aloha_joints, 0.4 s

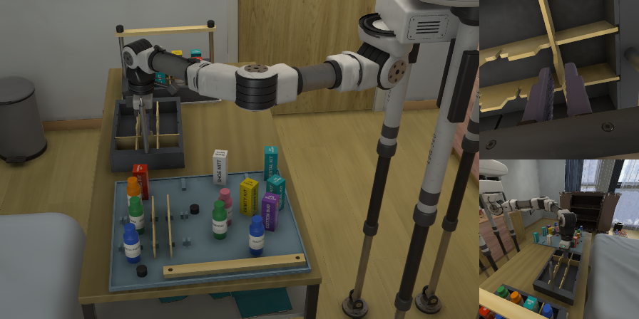R joints -28 95 95 78 -96 -86 -48, 835 -110 77, 0 -1 -100, 1 100 -1, 14. Torso joints 636. Base. Camera 747 1297 959, -10 -81 -58, -99 12 0
[-0.494, 1.657, 1.665, 1.359, -1.679, -1.492, -0.846, 0.13, 0.636, 0.000, 0.000, 0.000]

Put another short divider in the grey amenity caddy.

[-0.574, 1.765, 1.585, 1.462, -1.768, -1.573, -0.686, 0.18, 0.635, 0.000, 0.000, 0.000]
